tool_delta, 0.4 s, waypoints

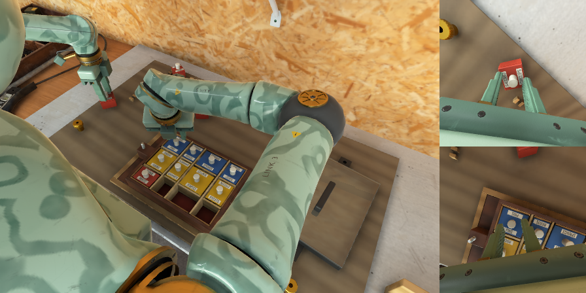R -116 541 478, 0 95 31, 100 0 0, 30. L -372 578 692, 0 100 0, 7 0 100, 36. Base. Camera 639, 0 78 63, 100 0 0

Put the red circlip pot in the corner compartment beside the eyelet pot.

R473553435500492500500 L500500501500500500473 B500500500
